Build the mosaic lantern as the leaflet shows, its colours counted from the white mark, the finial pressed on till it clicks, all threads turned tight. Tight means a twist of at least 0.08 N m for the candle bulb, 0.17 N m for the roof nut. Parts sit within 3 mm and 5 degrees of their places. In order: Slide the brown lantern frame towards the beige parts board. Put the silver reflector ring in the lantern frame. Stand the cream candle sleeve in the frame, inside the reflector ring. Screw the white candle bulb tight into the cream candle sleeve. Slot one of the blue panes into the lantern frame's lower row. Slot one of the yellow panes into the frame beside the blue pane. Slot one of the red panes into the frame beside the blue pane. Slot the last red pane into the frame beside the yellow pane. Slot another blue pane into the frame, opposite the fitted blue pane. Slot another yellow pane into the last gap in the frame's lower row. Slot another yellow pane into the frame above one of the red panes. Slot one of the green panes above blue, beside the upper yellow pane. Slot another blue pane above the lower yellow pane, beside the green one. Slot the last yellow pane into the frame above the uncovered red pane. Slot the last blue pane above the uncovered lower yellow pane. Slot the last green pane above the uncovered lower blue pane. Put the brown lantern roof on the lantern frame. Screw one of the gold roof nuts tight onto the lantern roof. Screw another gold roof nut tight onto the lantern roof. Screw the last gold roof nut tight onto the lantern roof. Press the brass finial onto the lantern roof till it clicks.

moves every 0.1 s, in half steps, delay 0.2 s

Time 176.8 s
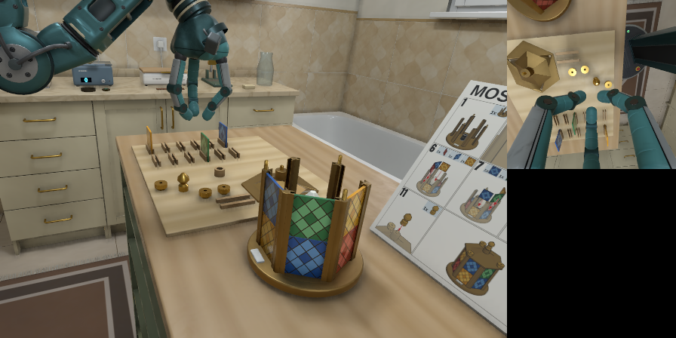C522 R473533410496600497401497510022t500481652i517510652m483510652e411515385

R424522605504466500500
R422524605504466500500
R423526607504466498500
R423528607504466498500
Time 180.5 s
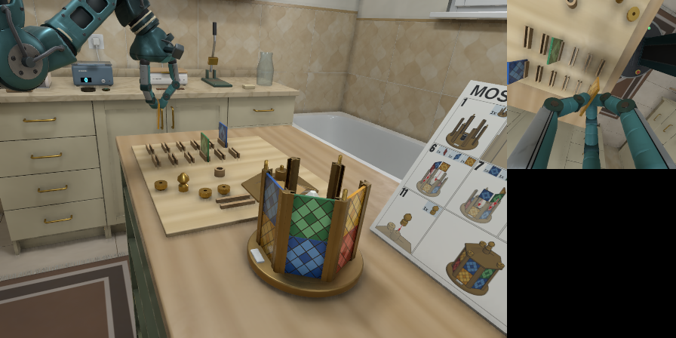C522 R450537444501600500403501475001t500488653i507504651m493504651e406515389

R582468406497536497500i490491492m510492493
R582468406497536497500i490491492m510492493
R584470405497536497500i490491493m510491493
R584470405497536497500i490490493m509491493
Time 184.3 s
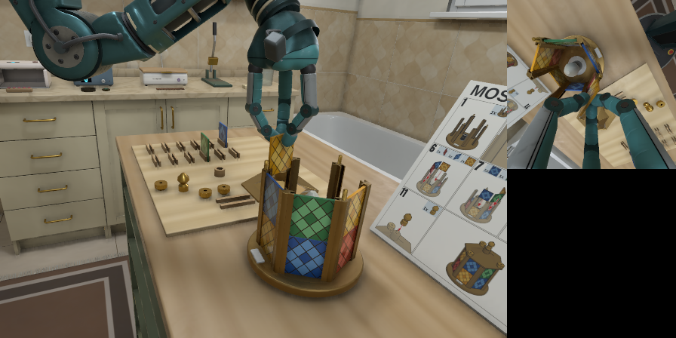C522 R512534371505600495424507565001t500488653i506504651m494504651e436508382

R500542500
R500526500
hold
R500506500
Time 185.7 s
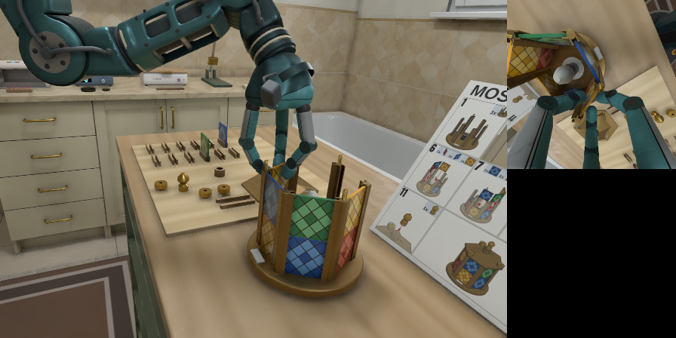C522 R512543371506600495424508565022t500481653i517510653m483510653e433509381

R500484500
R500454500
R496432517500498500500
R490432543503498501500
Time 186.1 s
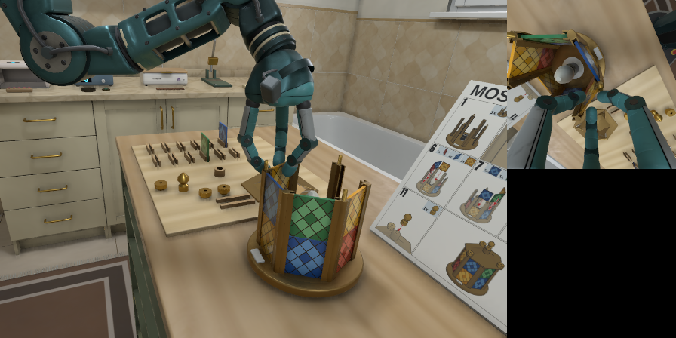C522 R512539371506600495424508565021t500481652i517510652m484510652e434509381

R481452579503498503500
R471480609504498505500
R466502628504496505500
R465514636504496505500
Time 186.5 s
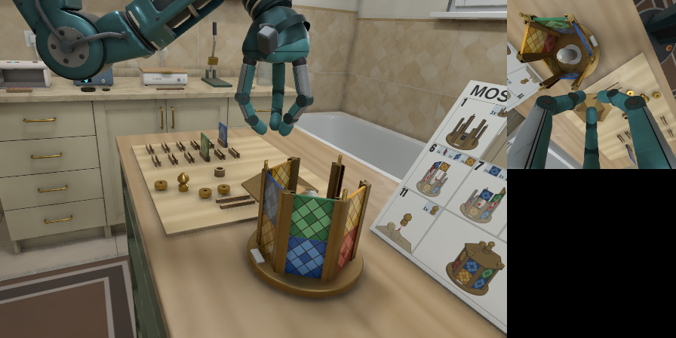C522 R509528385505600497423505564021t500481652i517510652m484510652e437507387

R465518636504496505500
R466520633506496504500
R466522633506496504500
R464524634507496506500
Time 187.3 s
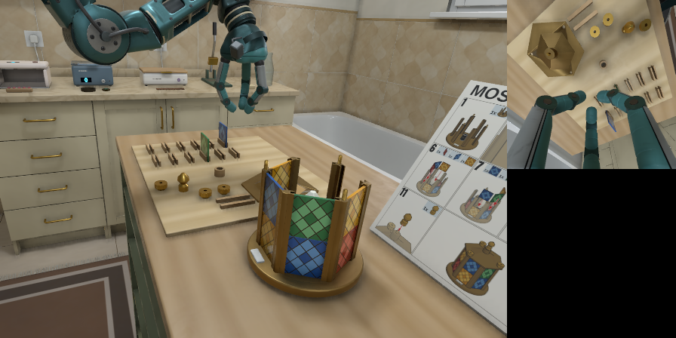C522 R494536441499600503420497560021t500481652i517510652m484510652e434503409

R466530628506496504500
R468534623506496504500
R472544606
R480560582505498502500
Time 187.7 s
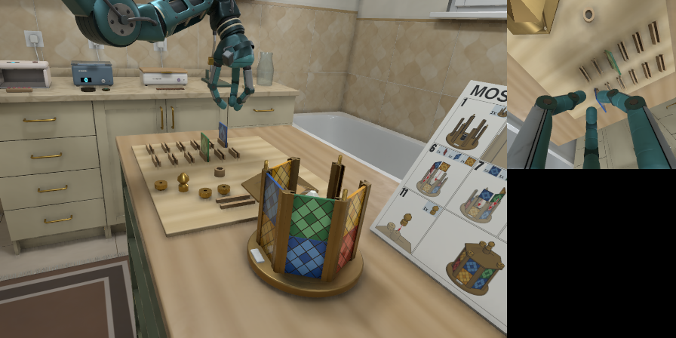C522 R487542468496600507418493557021t500481652i517510652m484510652e435496423

R487570553
R495570524
R502558504
R501540497
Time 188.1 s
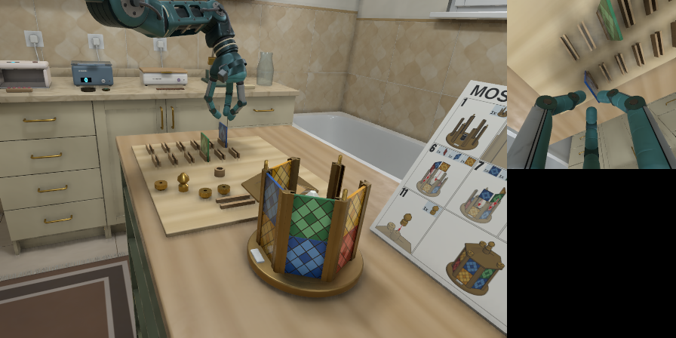C522 R484554480495600509418491556021t500481652i517510652m484510652e436489431

R502522499
hold
hold
hold
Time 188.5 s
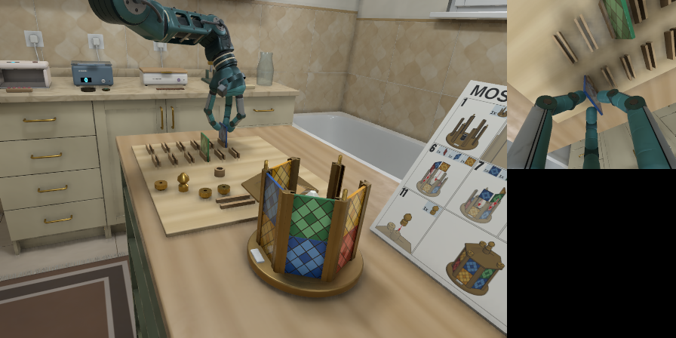C522 R484560480495599509418491556021t500481652i517510652m484510652e436489431

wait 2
Rt500505500i496498500m504498500
hold
Rt500505500
Rt500505500i496498500m504498500
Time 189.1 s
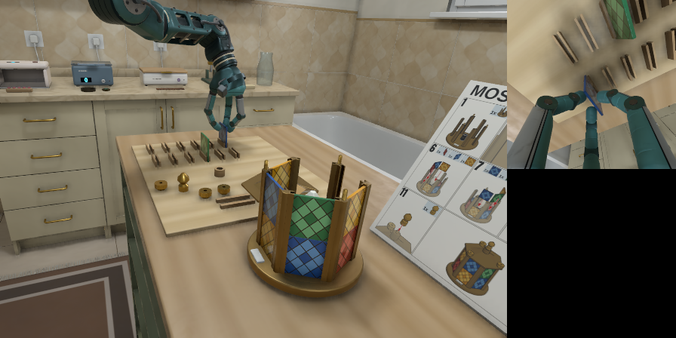C522 R484560480495599509418491556016t500484652i514508652m486508652e436489431

Rt500505500i496498500m504498500
Rt500505500i496498500m504498500
Rt500503500i498499500m504498500
Rt500499500i500500499m504498500
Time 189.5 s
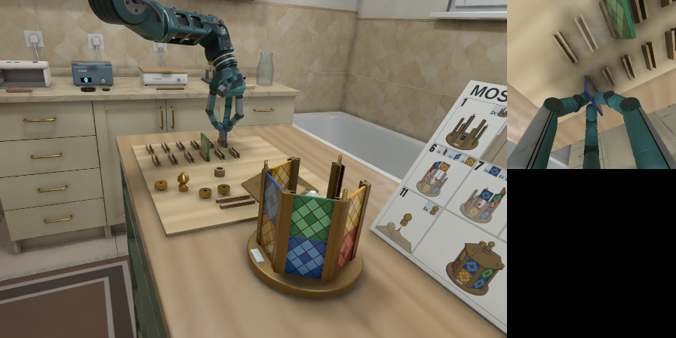C522 R484560480495599509418491556007t500490653i511507653m489506652e436489431

Rm505497500
Rm505497500
Rt500504498i495497498m504498497
Rt500510496i489493495m509495493
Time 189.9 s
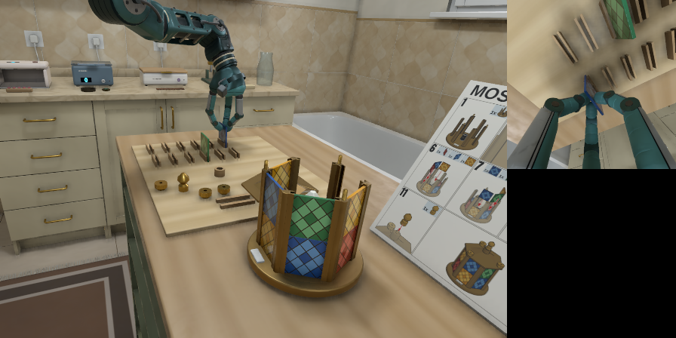C522 R484560480495599509418491556006t500489653i512507652m493504653e436489431

Rt500514493i483490490m514492489
Ri483490489m515491489
R501490502i484490490
R501466502t500511494
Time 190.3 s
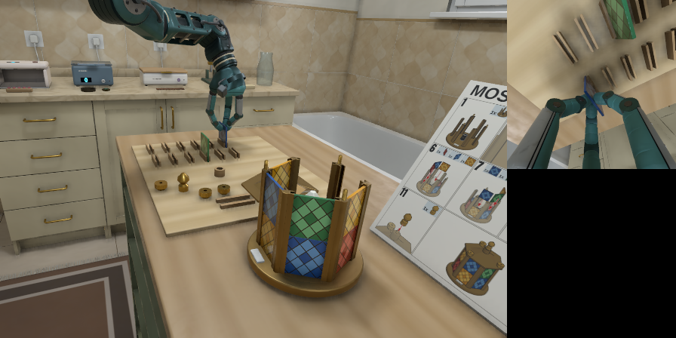C522 R484560480495599509418491556001t500493651i511506652m494503651e436489431

R505440491m514492490
R512424476
R525426451
R540436423499502503500
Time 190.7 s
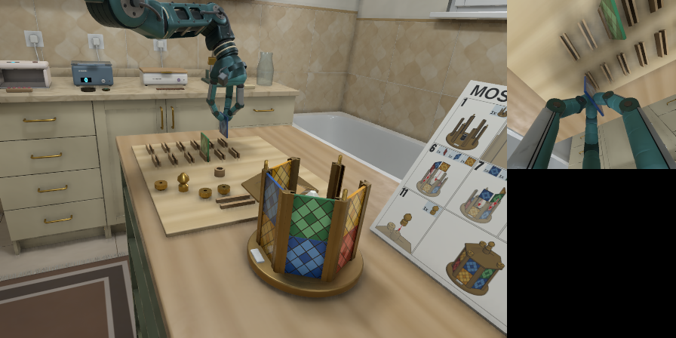C522 R485549478496599509418491556001t500493651i510506652m494503651e435492428

R550452401499504503500
R556460388
R559466385499502503500
R558468383499504503500
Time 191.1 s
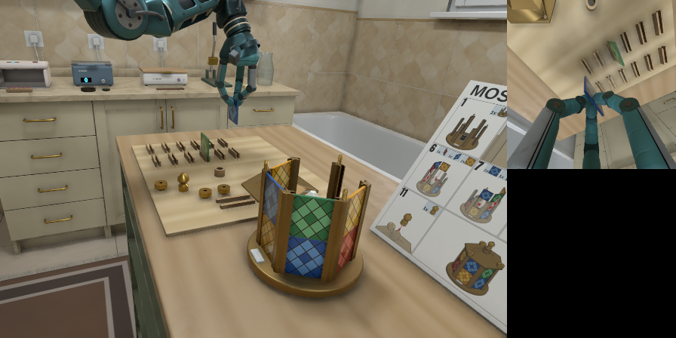C522 R494537460495599510419490558001t500493651i510506652m494503651e439497418

R558470383
R558470383496502502500
R559472385496502502500
R561472384498504501500
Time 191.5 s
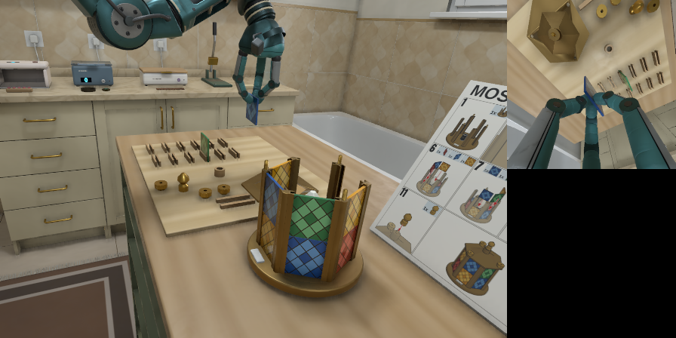C522 R506530435493599509420489559001t500493651i510506652m494503651e445498408

R560470382498504501500
R560470382499504503500
R558472383
R560472382498504501500
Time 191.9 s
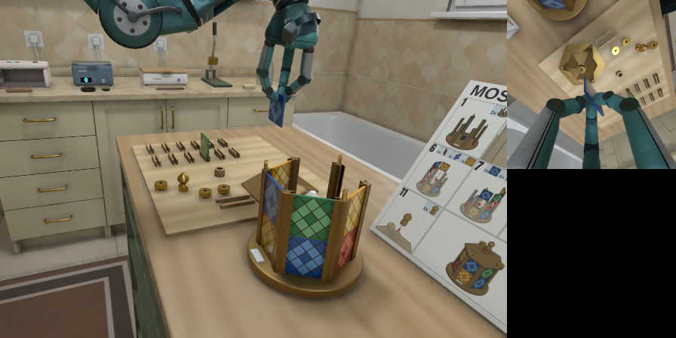C522 R518523411492599509422488561001t500493651i510506652m494503651e453496398

R560472382
R558474383498502501500
R558480383498504501500
R557488386498504501500
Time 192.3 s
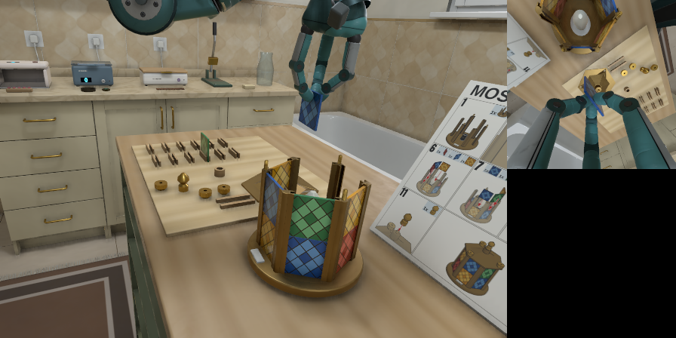C522 R530517387491599508423488563001t500493651i510506652m494503651e463489386

R548508402
R534536430498502501500
R519550462
R508546488
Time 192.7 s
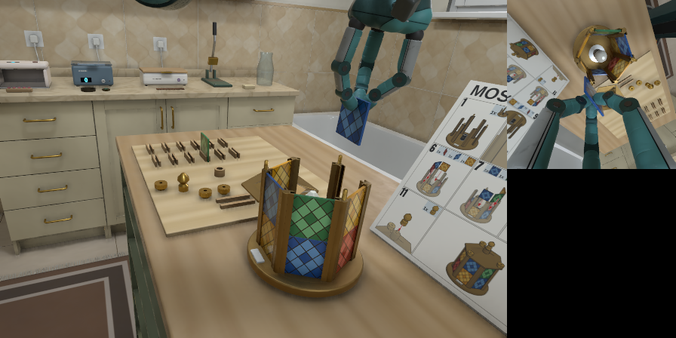C522 R540519366489599508425487564001t500493651i510506652m494503651e470481376

R501534502
R500522504
hold
R500504500
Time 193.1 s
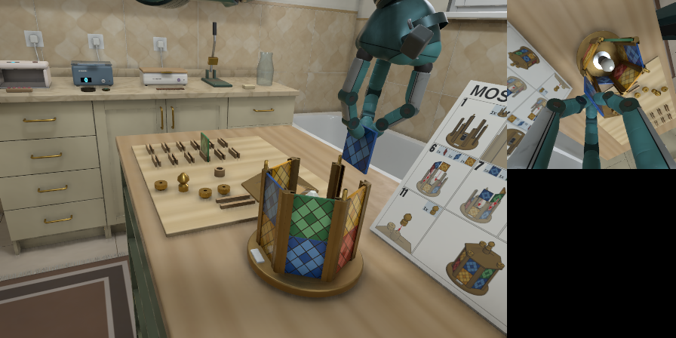C522 R541526365490599507425487565001t500493651i510506652m494503651e469482376

hold
hold
hold
hold
hold
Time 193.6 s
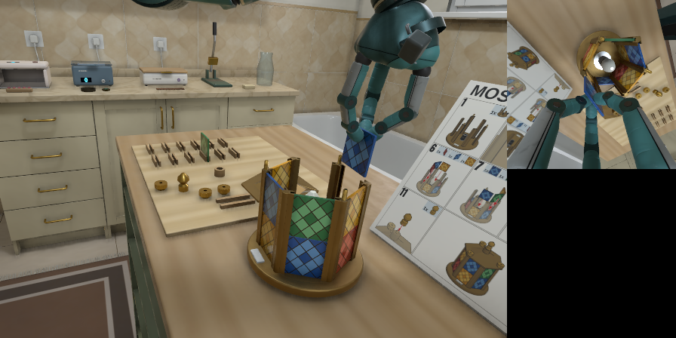C522 R541526365490599507425488565001t500493651i510506652m494503651e469482376

R498504501496502495500
R497506503494502492500
R497510503495502493500
R499512503
R501514502
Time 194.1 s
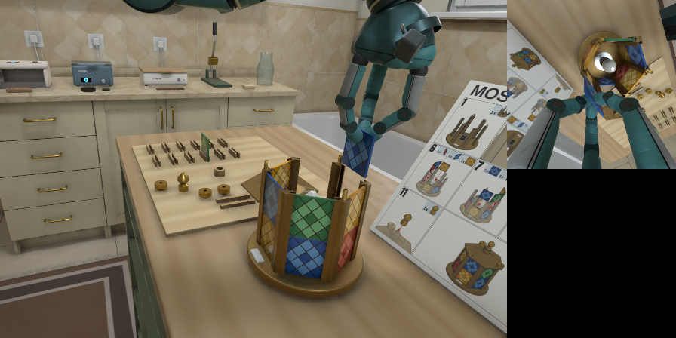C522 R540526365493600505425492566001t500493651i510506652m494503651e467485377

R500516500
R499512498
hold
R500502500
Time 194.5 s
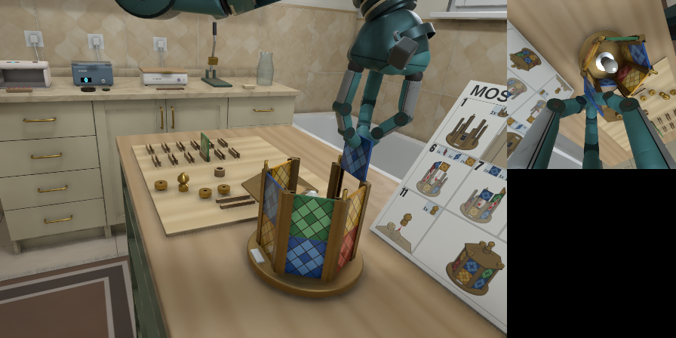C522 R540529365494600504425492566001t500493651i510506652m494503651e466486377

hold
hold
hold
R502528499
R500554500
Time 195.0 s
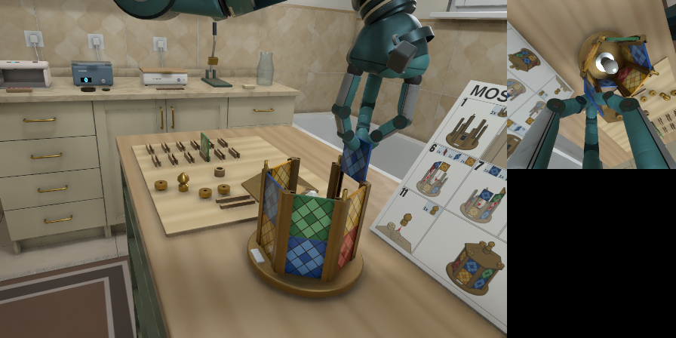C522 R540529365494600504425493566001t500493651i510506652m494503651e466486377

R498564501
R500556500
R500540500499500498500
R500526500
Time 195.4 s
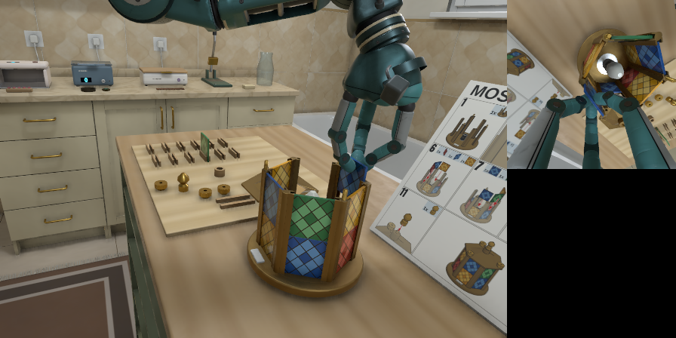C522 R540540365494600504425492566001t500493651i510506652m494503651e465487377

R500514500
hold
hold
hold
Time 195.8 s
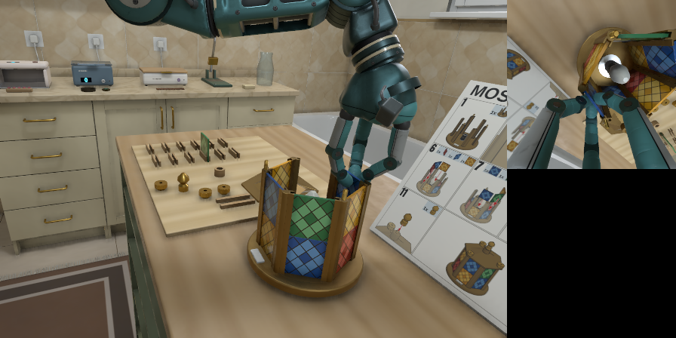C522 R540543365494600504425493566001t500493651i510506652m494503651e464488377

Rt500506496i489494493m508495494
Rt500496499i499499498m498501498
Rt500489501i505503500m490506501
Rt500488502i506503501m489506502
Rt500490502i506503501m489506502
Rt500497501i503502501m495503501
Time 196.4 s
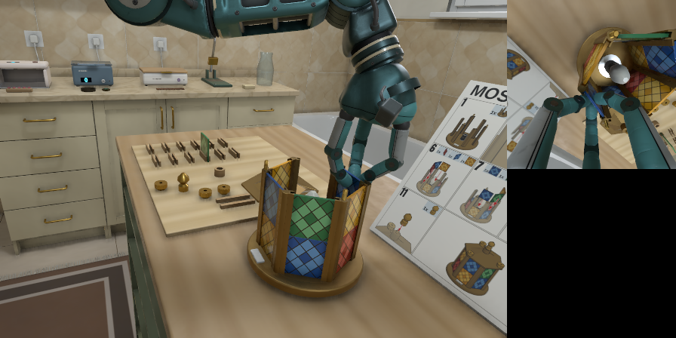C522 R540543365494600504425493566010t500486651i513507651m490506651e464488377

Rm499501500
R503496501t500501500
R503472501
R499444503
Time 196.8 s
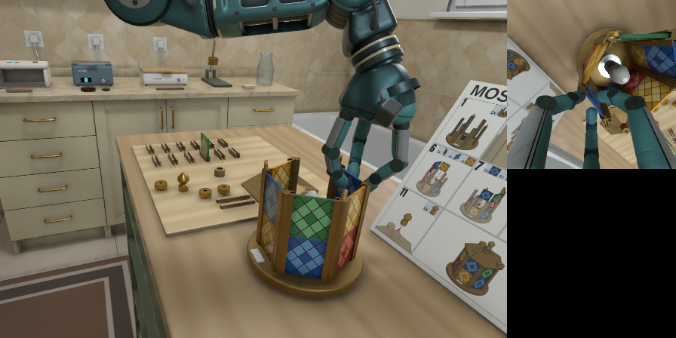C522 R540543365494600504425493566023t500481653i517510652m483510652e464488377

R485432517503492501500
R470436538504484500500
R450462564507476501500
R435488583509468501500
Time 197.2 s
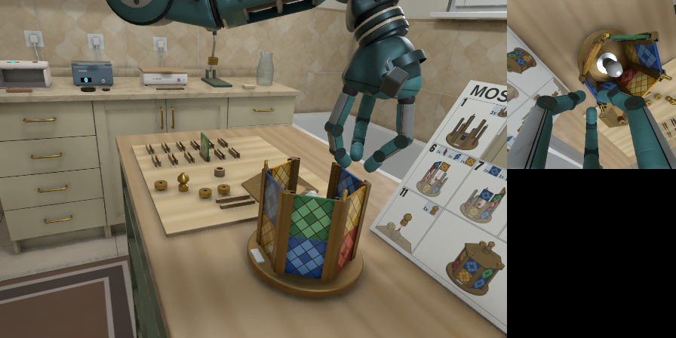C522 R539532367494600505423492563022t500481653i517510653m483510652e463489378

R424508598510462503500
R420516604511460500500
R418522605513460499500
R416524606513458499500
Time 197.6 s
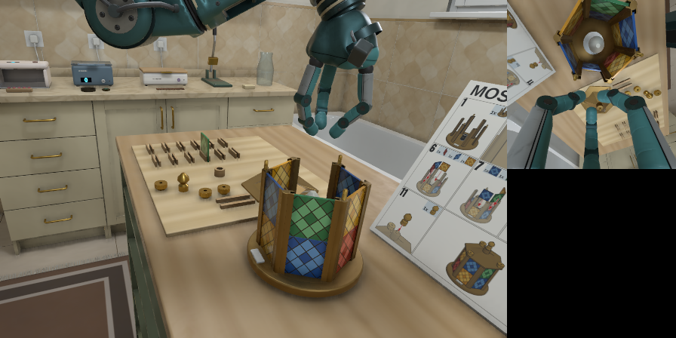C522 R525529385493599509411490544022t500481653i517510653m483510652e451499384

R416524606513458499500
R416526606514458498500
R419526607514460498500
R419526607514460497500
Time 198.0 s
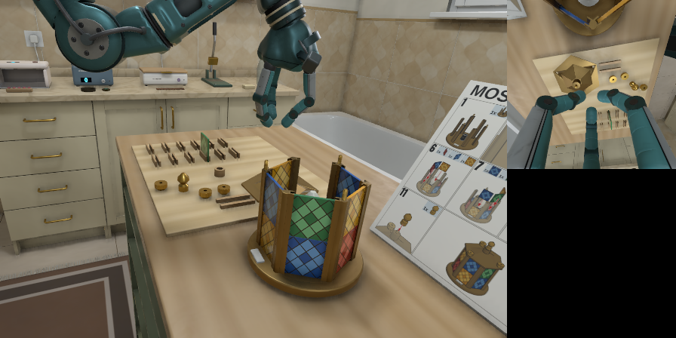C522 R508533407491599515402489515022t500481653i517510653m483510652e437507388

R418528605516460496500
R417530603516460496500
R419532603515460494500
R424538598515462494500
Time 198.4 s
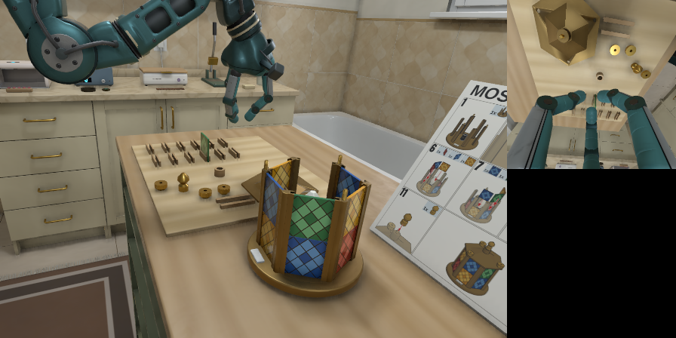C522 R491538429489597521401492485022t500481653i517510653m483510652e424512390

R434554586513468495500
R448570569509476496500
R469578541506486498500
R489572515
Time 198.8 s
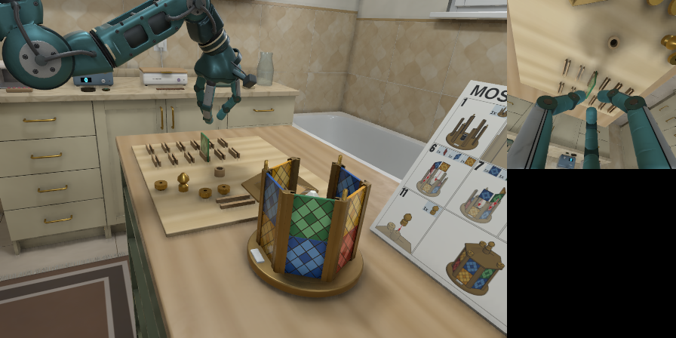C522 R476547448487596526408499461022t500481653i517510653m483510652e415514390

R500554500
R503534497
R502518499
R500508500
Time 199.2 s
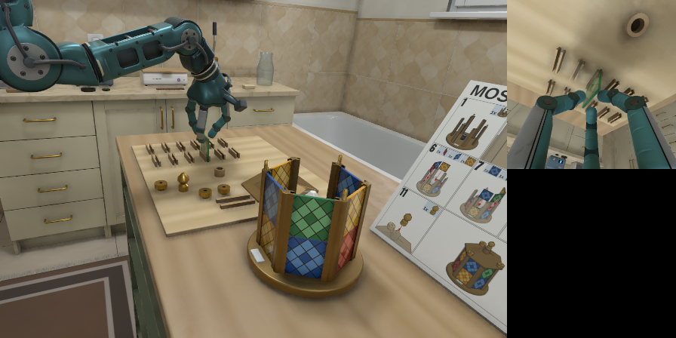C522 R474559451487595527410500457022t500481653i517510653m483510652e413514388

hold
hold
hold
Rt500506500i496497500m504498500
hold
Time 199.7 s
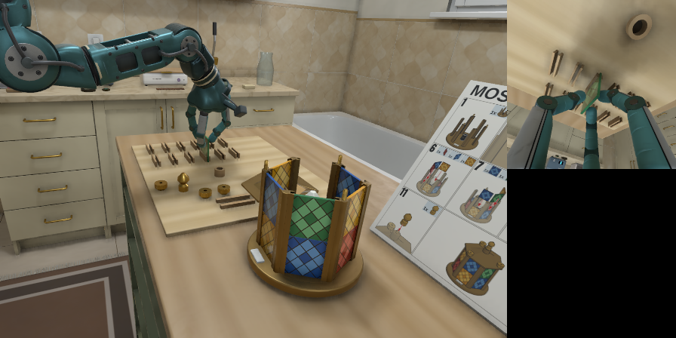C522 R474560451487595527410500457022t500481653i517510653m483510652e413514388

Rt500506500i495497500m504498500
Rt500506500i495497500m504498500
Rt500506500i495497500m504498500
Rt500504500i495497500m504498500
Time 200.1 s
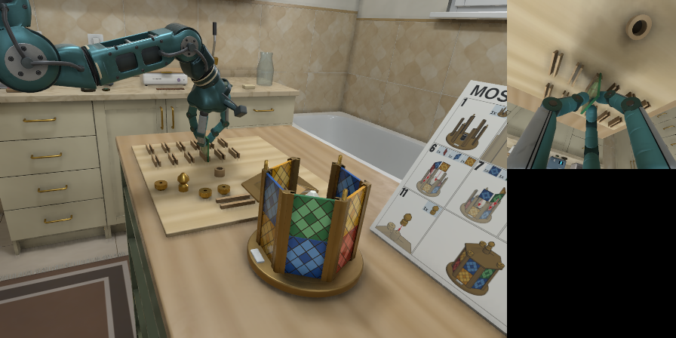C522 R474560451487595527410500457011t500488653i512507653m487508652e413514388

Rt500500499i500500499m505497500
Ri500500499m506497500
Rm506497499
Rt500505498i496498498m504498498
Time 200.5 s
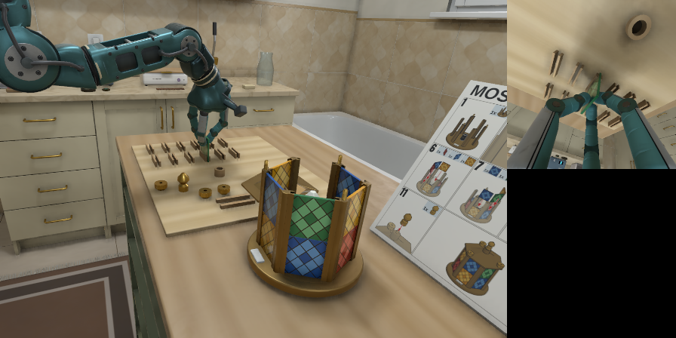C522 R474560451487595527410500457008t500488653i511506653m490506654e413514388

Rt500511496i490494495m508495494
Rt500515493i485491491m514492490
R500486500t500516492i485491491m516491489
R500458500t500516491i487492492m514491490
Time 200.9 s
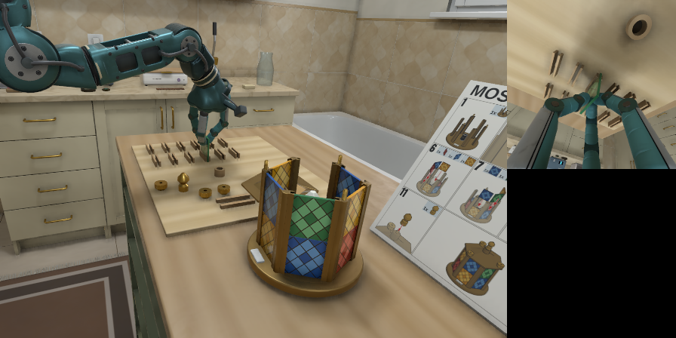C522 R474560451487595527410500457002t500489653i508504651m493504652e413514388

R509428490498508501500t500515492i488493492
R521412472494522500500m513491491
R540416449487540501500i489492493m513491492
R553434429484558502500i489492493m512491492
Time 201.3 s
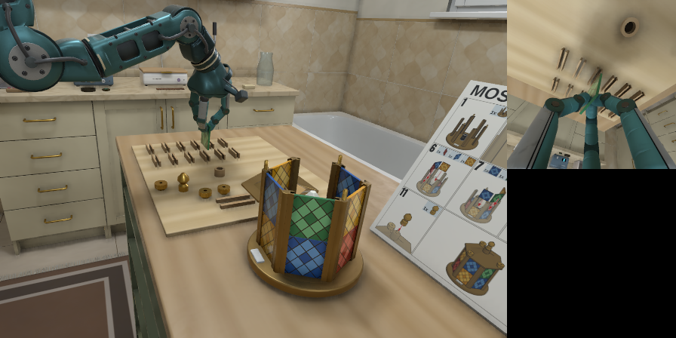C522 R475547449489596527407500463001t500489653i507504651m494504652e415514390

R564450413481570501500i489492493m512491492
R566460408480574499500i489492492m512491491
R568462407484576498500i489492492m512490491
R570464406485578495500t500516491i489492492m512490491
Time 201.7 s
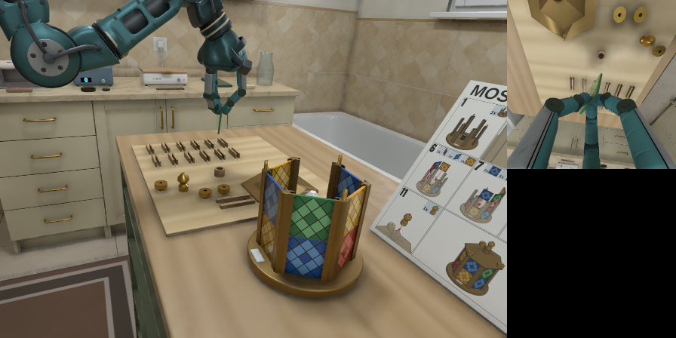C522 R487535432499598518400497508001t500489653i507504651m494504652e422512392

R570466406486578493500i490491492m511490491
R569466405490578491500i490491493m511490492
R569466405493576488500i490491493m511490492
R571466404494578485500i490491493m511489492
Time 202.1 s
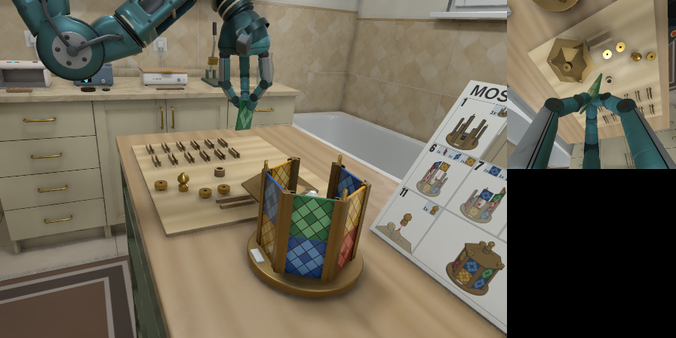C522 R502527413510599508419504559001t500489653i507504651m494504652e432509394

R569468405496578484500i490491493m511489492
R569468405498578484500i490491493m510489492
R566472408501576482500i490490493m510489491
R565478411505576481500i491490493m510489491
